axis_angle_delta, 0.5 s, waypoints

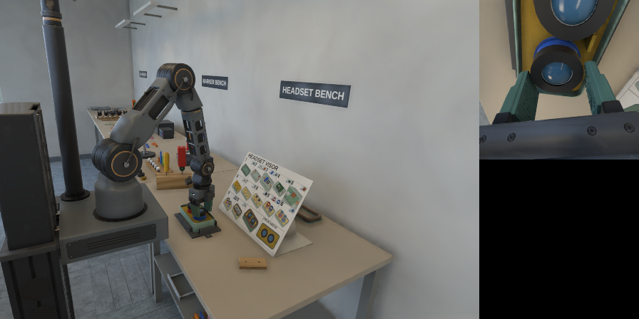R 369 76 78, 0 1 -100, 93 36 1, 57. Base. Camera -47 -870 610, 50 82 -29, 86 -51 5

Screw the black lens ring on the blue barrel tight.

position: 0.7 0.5 0.0; rotation: -0.01 0.00 1.00 43.3; gripper: 4.7
base: 0.0 0.0 0.0
